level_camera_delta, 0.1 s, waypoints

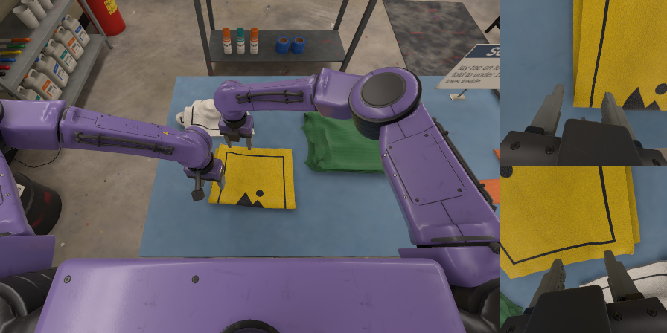R -34 618 400, 7 100 -1, -98 7 18, 56. L -118 630 264, 6 100 0, 98 -6 -17, 54. Base. Head 0 63. Camera 1535, 0 89 45, 100 0 0

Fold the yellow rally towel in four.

R452512496500481499500 L510508485499479498500 B500500499 E500499
